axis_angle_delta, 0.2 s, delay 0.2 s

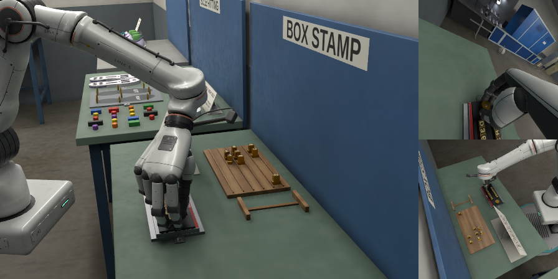R 583 -147 45, -1 -3 -100, -22 -97 3, 19, tips 22 44 176, 34 83 178, 9 85 178, -14 58 85, -30 58 76. Base. Camera 810 -1025 563, -15 92 -35, 99 15 -4

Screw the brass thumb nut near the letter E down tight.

position: 0.0 0.0 0.0; rotation: -0.01 0.00 -1.00 40.5; gripper: 0.4; thumb: 0.2 2.8 -1.0; index: -0.3 -1.6 -0.6; middle: -0.1 -1.8 -0.8; ring: -0.1 0.1 -0.5; little: -0.1 0.2 -0.5
base: 0.0 0.0 0.0
